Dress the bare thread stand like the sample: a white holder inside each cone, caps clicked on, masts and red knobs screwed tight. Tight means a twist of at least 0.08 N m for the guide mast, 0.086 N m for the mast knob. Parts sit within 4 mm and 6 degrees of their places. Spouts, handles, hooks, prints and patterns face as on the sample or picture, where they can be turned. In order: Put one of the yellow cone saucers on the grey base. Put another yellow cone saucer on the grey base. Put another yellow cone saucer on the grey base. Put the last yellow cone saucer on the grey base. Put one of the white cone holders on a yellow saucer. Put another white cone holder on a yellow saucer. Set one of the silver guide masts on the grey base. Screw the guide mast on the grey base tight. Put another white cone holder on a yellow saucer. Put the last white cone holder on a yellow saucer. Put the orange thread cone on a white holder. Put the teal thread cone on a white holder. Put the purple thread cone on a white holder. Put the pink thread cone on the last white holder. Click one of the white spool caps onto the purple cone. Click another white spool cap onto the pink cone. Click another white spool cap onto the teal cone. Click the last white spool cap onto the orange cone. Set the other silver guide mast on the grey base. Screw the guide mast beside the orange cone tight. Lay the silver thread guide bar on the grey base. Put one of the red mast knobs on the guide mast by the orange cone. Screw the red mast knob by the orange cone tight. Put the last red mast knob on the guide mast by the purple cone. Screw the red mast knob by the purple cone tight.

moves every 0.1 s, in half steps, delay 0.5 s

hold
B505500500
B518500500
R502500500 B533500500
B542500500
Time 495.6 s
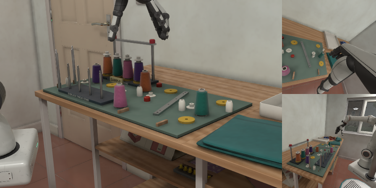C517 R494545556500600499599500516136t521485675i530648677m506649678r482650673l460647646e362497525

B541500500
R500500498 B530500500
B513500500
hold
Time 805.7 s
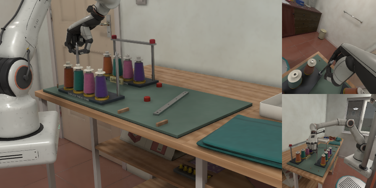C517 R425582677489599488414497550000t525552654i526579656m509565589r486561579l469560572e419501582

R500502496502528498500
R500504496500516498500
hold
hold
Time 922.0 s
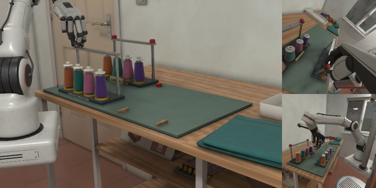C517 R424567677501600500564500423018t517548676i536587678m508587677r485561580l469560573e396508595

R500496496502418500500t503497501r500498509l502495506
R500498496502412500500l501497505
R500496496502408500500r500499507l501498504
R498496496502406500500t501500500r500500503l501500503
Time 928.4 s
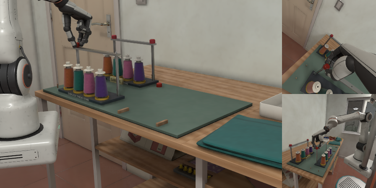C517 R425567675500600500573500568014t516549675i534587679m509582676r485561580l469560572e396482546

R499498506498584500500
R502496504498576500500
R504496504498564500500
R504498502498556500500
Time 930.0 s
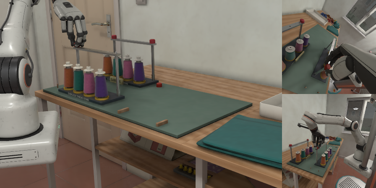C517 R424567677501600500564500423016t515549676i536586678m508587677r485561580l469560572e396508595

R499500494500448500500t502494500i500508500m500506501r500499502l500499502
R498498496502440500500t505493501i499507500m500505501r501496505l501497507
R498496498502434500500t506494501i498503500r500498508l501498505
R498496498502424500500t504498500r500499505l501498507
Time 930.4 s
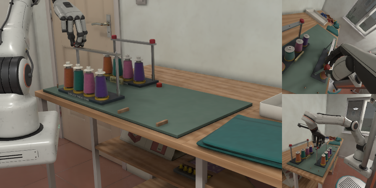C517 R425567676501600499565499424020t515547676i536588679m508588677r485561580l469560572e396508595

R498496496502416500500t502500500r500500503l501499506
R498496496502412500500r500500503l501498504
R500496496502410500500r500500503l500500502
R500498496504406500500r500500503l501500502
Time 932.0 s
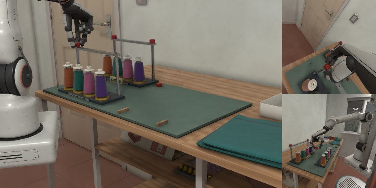C517 R425567675501600498533501594034t521539676i534594679m508594678r486557593l470556585e397482544

R500498500502446502500
R502498500502446502500
R502498500500442502500
R500498500498432502500
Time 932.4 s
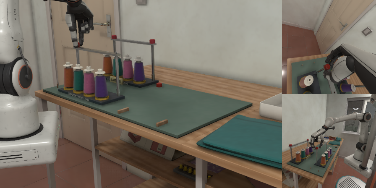C517 R425567675501600499499501600034t521539676i534594679m508594678r486557593l470556585e399482545

R500498500498422502500
R500500500498418504500
R502500500498416504500
R502500500498416504500
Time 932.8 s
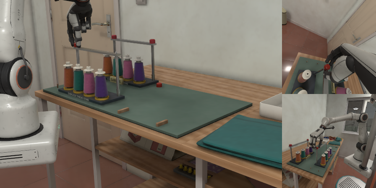C517 R425567676502600500459501591034t521539676i534594679m508594678r486557593l470556585e403484552

R500500500498422502500
R498500500498430502500
R496500500496434502500
R496500500496452502500
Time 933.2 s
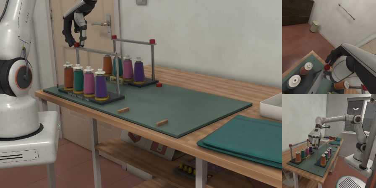C517 R425567676502600500416501554034t521539676i534594679m508594678r486557593l470556585e411490567

hold
hold
hold
Ri499497499m501499500
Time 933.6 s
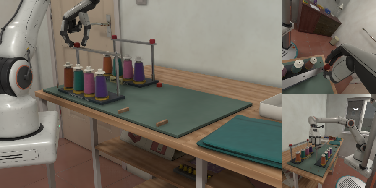C517 R426567676501600501400501500034t521539676i534594679m508594678r486557593l470556585e417501584

R498498498498502500500t501506500i499491499m501493500
R498498498500508500500t501511500i500487500m500488500
R500498498500516500500t500511500i500490500m500489500
R500498496500538498500t500501500i500501500m500494500
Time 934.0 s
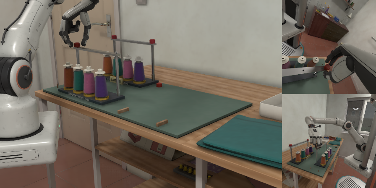C517 R425567676500600500401500485034t521539676i534594679m508594678r486557593l470556585e419508591

R500500496500560498500t501504498i499497498m500498498l500500499
R502498496502574498500t502509497i499495498m499497497r500500496l500500496
R502498496504582500500t502514496i499492498m499495497l501500496
R501496494504586498500r500500496l501501496
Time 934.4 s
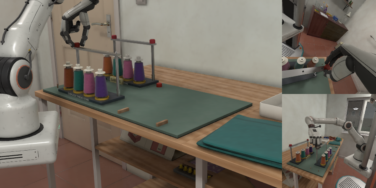C517 R425567676500600499401500489019t521545677i534585679m509586678r486557593l470556585e419508590

R501496494504584498500i498492498m500494498r500500496l501501496
R498496496506580499500t503512497r500500496
R498496496506576499500r500501496l500501497
R500496496504568498500r500501496l500501497
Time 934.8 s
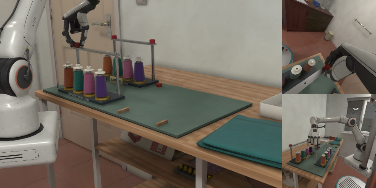C517 R425567676501600497406502534018t521546676i534585678m509585678r486557591l470556582e416498580

R498496496502558498500
R498498496502554496500r499501496l500501497
R498498496502554496500
R498496496502552496500
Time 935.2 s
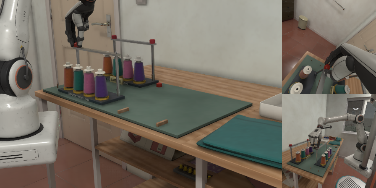C517 R425567676500600498443502582017t520546676i534584678m509585678r486557586l470557578e408487561

R498498496502550498500r500502499l500501499
R498498496500548498500
R498498498500546498500
R498498498500546498500t503512497i498491497r499502499
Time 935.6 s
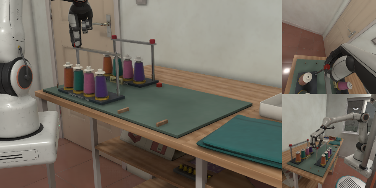C517 R425567676500600499484501599017t521547676i534585678m509585678r486558581l469558574e402483550

R498498498500550498500
R498498498498552498500
R498498498498552496500
R498498498498554496500
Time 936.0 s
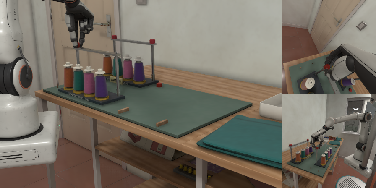C517 R425567676499600499522501598017t521547676i534585679m509585678r486560580l469560573e399482544

R498498498500568498500
R498498498500584498500
R498498500498590498500
R498498498496592500500
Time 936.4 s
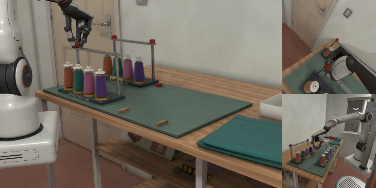C517 R425567676499600499556501583017t521547676i534585678m509585678r485561579l469560573e397482544

R498500496496592500500
R498502496496592500500
R498500498496586500500t503514496m500495498
R498500498498578502500
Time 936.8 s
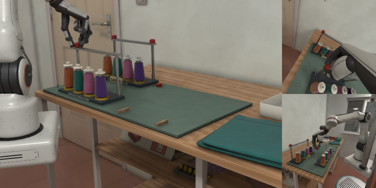C517 R425567676500600501591500542018t521546676i534585678m509587679r485561579l469560573e396483552

R500500498498566502500
R500500498498556502500
R500500498498554502500
R500500498498546502500t501514496
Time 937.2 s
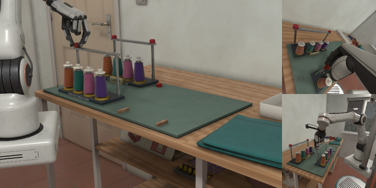C517 R425567676501600501595499468018t522546677i534584678m509585678r485561579l469560573e394494578

R498500498498524502500
R498500498
R498500498500500500500
R498500496500500500500
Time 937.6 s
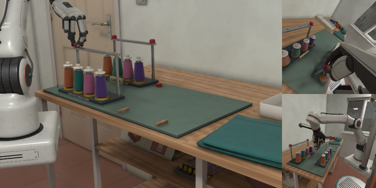C517 R425567676501600500574500433018t523546677i534584678m509585678r485561579l469560573e395502589

hold
Rt501509497i499494498m500497499
Rt500502500i500499500m500499500
R498500498500498500500t500499500i500501500m500501500
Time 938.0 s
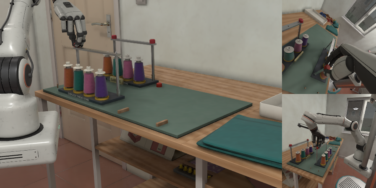C517 R425567676501600500562499422017t522546677i534584678m509585678r485561579l469560573e396508596

R498500498500494500500t500499500i500502500m500502500
R500500498500484500500t500498500i500502500m500502500
R500498496500464500500t500498500i500502500m500502500
R500498496500448500500t500494500i499508500m500507500r500499502l500499502
R500498496502438500500t500496500i499509500r500500505l501497507
R500498498502430500500i499508500m500504500r500498505l501498505
R500496496502422500500i500502500r500497509l502497505
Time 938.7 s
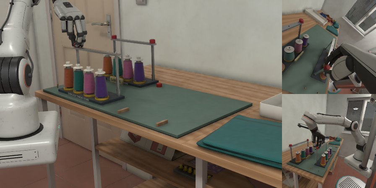C517 R425567676501600499564499423021t522544677i534586679m509587678r485561579l469560573e396508595

R500496496502416500500i500499500m500501500l501498504
R500496496502412500500i501498500r500499506l501498504
R500496496504408500500
R500496496504404500500i500499500r500500503l501500502
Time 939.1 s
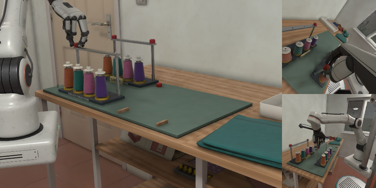C517 R425567676500600499586499450032t522540677i533593678m509593678r485561582l468558575e394499585

R502496496504408500500
R502496496504420500500l500501502
R502496496504430500500l500501501
R502496498504436500500
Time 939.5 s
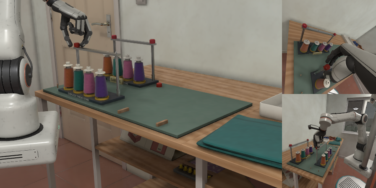C517 R425567676500600498600500509034t522539677i533595678m509594678r486558591l469555582e394488566

R504496498504446502500
R504496498502452502500
R504498496502452500500
R502498498502452500500
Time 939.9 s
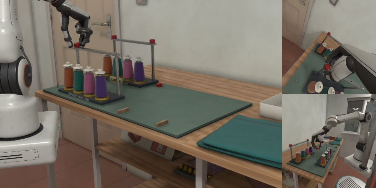C517 R424567675501600498572501569033t522539677i533594678m509594678r486558594l470555584e396483549

R502496498502452502500
R504496498502452502500
R504498498502452502500
R502498498502450502500
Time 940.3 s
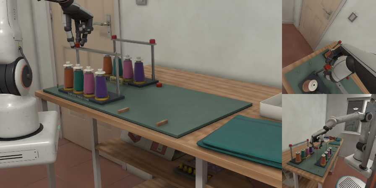C517 R425567675501600498537501593033t522539677i533594678m509594678r486558594l469555585e398482544

R502498498500446502500
R502498500500442502500
R502498500500440502500
R502498498500432502500
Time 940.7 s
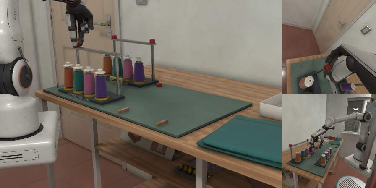C517 R425567675501600499502501600033t522539677i533594678m509594678r486558594l469555585e399482545

R502498498498422502500
R502500500498416504500
R502500500498414504500
R502500500498416502500
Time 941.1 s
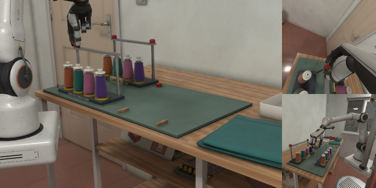C517 R425567676502600499462501593033t522539677i533594678m509594678r486558594l469555585e404484553

R500500500496422502500
R500500500496426502500
R500500500496434502500
R498500500496460502500
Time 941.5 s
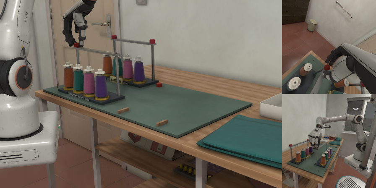C517 R425567676501600500414501552033t522539677i533594678m509594678r486558594l469555585e413493572

hold
hold
hold
Rt500503500i500496500m500497500
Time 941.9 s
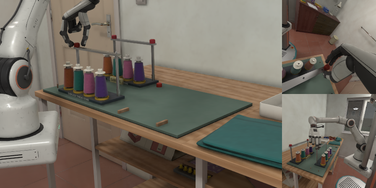C517 R425567676501600501400501502033t522539677i533594678m509594678r486558594l469555585e418502585

R500498496500502500500t500509500i500491500m500492500
R500498496500508500500t500512500i500488500m500488500
R500498496500516500500t500503499i500498499m500499499
R500498498500538498500t500505498i499498499m500500499r500500497l501500497
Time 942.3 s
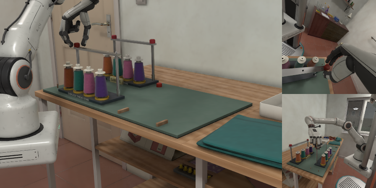C517 R425567676500600500401500485033t522539677i533594678m509594678r486558594l469555585e419508591

R500500496500560498500t501508497i499497498m499499498r500500496l501501496
R500496496502574500500t501507498r500500496
R498496496504582500500t502507498i499495498m500496499r500500496l501501496
R498496496504584498500r500500496
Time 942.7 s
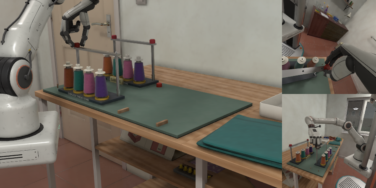C517 R425567676500600499401500487020t521546677i534587679m509587678r486558594l469555585e419508590

R498496496504584498500t505507499i499495499r500501496l501501497
R499496494504580498500t510508499m500499500r500501496l500501497
R497496492504578498500t509507499m500499500r500501496l500501497
R493496491504570500500
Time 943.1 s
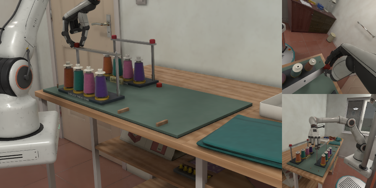C517 R425567676500600497404501527019t521547676i534587678m509587677r486558590l470556581e416498579

R491496491504560500500t511506499i499493498m500498499r500501496l500501497
R493496493502556498500t508506499
R493498493500556498500t506506499r499501497l500501498
R492498495500552498500r499502498
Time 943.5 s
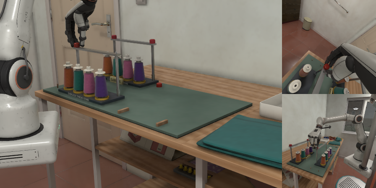C517 R426568676501600498437502577016t512549675i534588678m509584677r486558585l470558577e409487562

R490498495500550498500
R490498495500548498500
R492498497502546498500
R492498497500546500500
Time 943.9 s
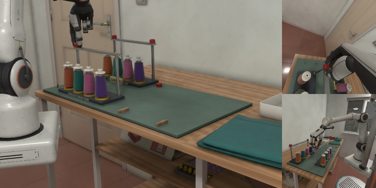C517 R426567676500600499479501598015t515550675i534588679m509583676r486559581l469559573e402483550

R492498499500548500500
R492498499500552498500t505506499
R492498499500554498500
R492498501500554498500
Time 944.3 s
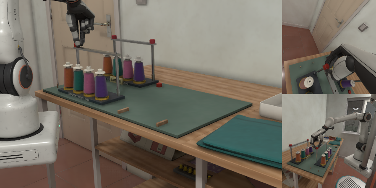C517 R426567675500600499517501598015t515550675i534588679m509583676r485561579l469559572e399482544

R494498501498568498500
R494498501498584498500
R494498503498590498500
R496498504498592498500
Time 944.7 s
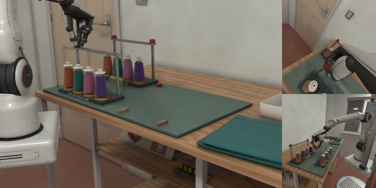C517 R426567675499600500552501586015t515550675i534588679m509583676r485561579l469559572e397482544

R496498504498592498500
R498498504498588500500t505506499i499494499m500500501
R500498504498582500500
R500498504498576500500
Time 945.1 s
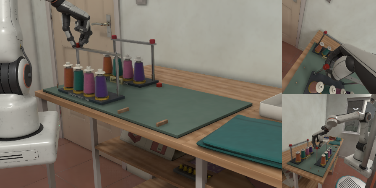C517 R425567675500600500587500549014t514550675i534588678m509583676r485561579l469559572e396483553

R502500504498566500500
R504500502498556500500
R504500500498554502500
R504500502498546502500
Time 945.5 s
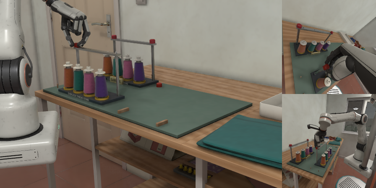C517 R424567675500600501599500483015t514549675i534588679m509583676r485561579l469559572e394491572

R504500502500526500500
R502500500500508500500
Rt504507498m500498498
hold
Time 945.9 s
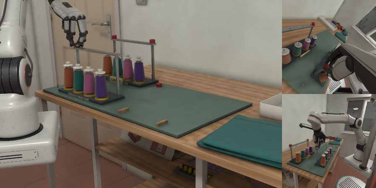C517 R424567676501600500578499437015t513549675i534587679m509584677r485561579l469559572e395502589

Rt503504499i500496499m500499499
Rt501501500i500499500m500500501
R504500498500498500500t500499500i500501500m500501501
R504500498500494500500t500498500i500502500m500502500
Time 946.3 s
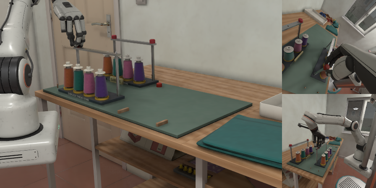C517 R424567676501600500562499422015t514549676i534587679m509584677r485561579l469559572e396508595

R502500498500484500500t501498500i500503500m500502500
R502500498500466500500t501498500i500504500m500503500
R502498498500450500500t503493501i500508500m500507501r500499502l500499502
R500498498502442500500t506492501i500508500r501495505l501496504
R498498496502432500500t507494501i500506499r500498508l500499506
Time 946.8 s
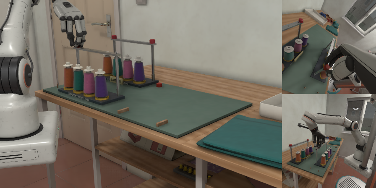C517 R424567676501600499563499423017t512548675i534588679m509585678r485561579l469559572e396508595

R498496496502424500500t505498500i500499499m500502500r500499505l501499504
R498496496502418500500m500502500r500500503l500501505
R500496496502412500500i500497500r500500503
R500496496502410500500r500500503l501500502
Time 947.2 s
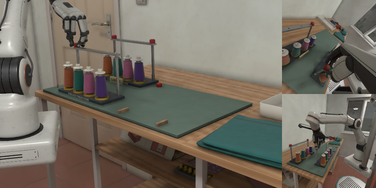C517 R425567676501600498583499444029t515542676i534594679m509591678r486560581l468559573e395502589

R500496496502406500500r500500503l501500502
R500496496504404500500r500500503
R503496494504412502500r500500503l500499502
R503496494504430502500r500500503
